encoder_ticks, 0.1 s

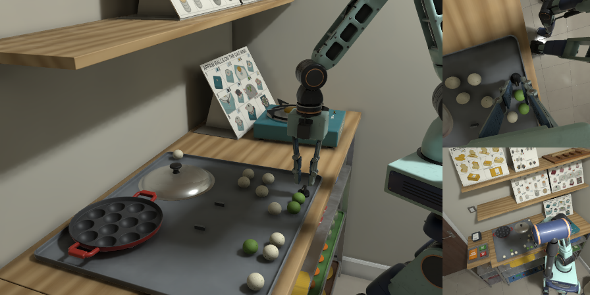R joints -38 17 15 127 -7 37 118, 262 286 63, 0 0 -100, -87 -49 0, 24. Torso joints 352. Base. Camera -445 1084 595, 74 -55 -39, -60 -80 -2
1619,2237,2216,3497,1969,2466,3388,24,352,0,0,2048

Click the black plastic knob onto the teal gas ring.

1613,2260,2209,3502,1960,2440,3397,24,352,0,0,2048
